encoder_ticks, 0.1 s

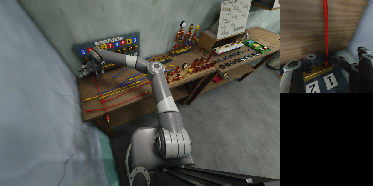R joints 5 85 93 75 -111 73 -52, 688 488 54, 25 47 -84, -28 87 41, 8, tips 0 -17 156, 30 104 172, 0 14 159, -30 101 173. Torso joints 635. Base. Camera 9 148 692, 56 -6 -83, -11 -99 0
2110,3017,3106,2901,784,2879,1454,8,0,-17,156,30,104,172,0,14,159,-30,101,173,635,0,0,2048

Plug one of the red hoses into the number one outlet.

2096,3020,3107,2865,789,2877,1431,0,0,-7,151,30,102,173,0,-6,148,-30,97,175,635,0,0,2048
